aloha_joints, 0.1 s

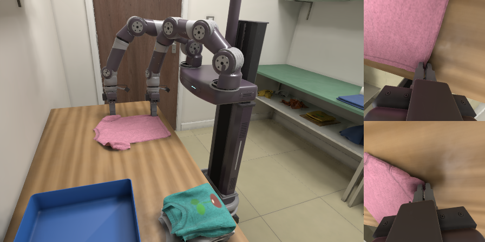R joints 4 58 15 81 28 28 -30, 512 -176 795, 3 22 -97, 1 -97 -22, 8. L joints -57 50 27 81 -16 32 71, 297 -119 795, 4 21 -98, 0 -98 -21, 9. Torso joints 723. Base. Camera 581 964 1326, -35 -82 -45, -93 36 5
[-0.998, 0.871, 0.472, 1.407, -0.278, 0.565, 1.242, 0.10, 0.078, 1.021, 0.259, 1.411, 0.496, 0.489, -0.525, 0.09, 0.723, 0.000, 0.000, 0.000]

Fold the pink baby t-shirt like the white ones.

[-0.994, 0.873, 0.481, 1.411, -0.300, 0.558, 1.258, 0.05, 0.071, 1.021, 0.265, 1.410, 0.516, 0.480, -0.538, 0.06, 0.723, 0.000, 0.000, 0.000]
